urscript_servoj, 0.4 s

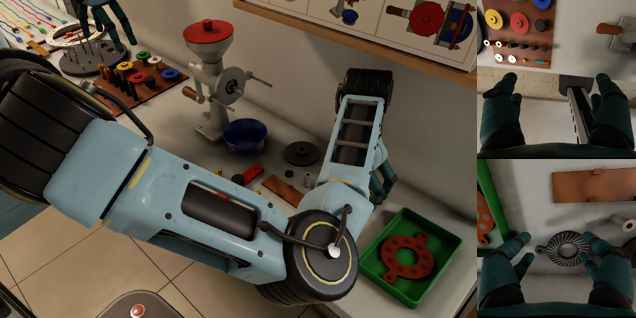R joints 29 47 -28 90 -131 97 116, 492 -363 35, 3 -5 -100, 13 99 -5, 75, tips 19 -45 131, 19 46 131, -19 46 131, -19 -45 131. L joints 90 65 -80 118 95 -99 143, 418 252 223, 0 0 -100, 0 -100 0, 112, tips 19 66 131, 19 -66 131, -19 -66 131, -19 66 131. Torso joints 703. Base. Camera -2 -539 595, 52 51 -69, 64 -76 -8
servoj([0.5089, 0.8167, -0.4802, 1.5707, -2.2807, 1.6939, 2.0193]) # right
rq_move(85) # right
set_thumb([0.019, -0.045, 0.131]) # right
set_index([0.019, 0.046, 0.131]) # right
set_middle([-0.019, 0.046, 0.131]) # right
set_ring([-0.019, -0.045, 0.131]) # right
servoj([1.5723, 1.1404, -1.4014, 2.0512, 1.6502, -1.7221, 2.4880]) # left
rq_move(0) # left
set_thumb([0.019, 0.066, 0.131]) # left
set_index([0.019, -0.066, 0.131]) # left
set_middle([-0.019, -0.066, 0.131]) # left
set_ring([-0.019, 0.066, 0.131]) # left
set_torso([0.703])
set_base([0.000, 0.000, 0.0000])

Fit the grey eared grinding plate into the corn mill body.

servoj([0.6434, 0.7004, -0.5296, 1.3717, -2.2895, 1.6987, 1.9582]) # right
rq_move(84) # right
set_middle([-0.019, 0.045, 0.131]) # right
set_ring([-0.019, -0.046, 0.131]) # right
servoj([1.5724, 1.1431, -1.4006, 2.0542, 1.6519, -1.7215, 2.4887]) # left
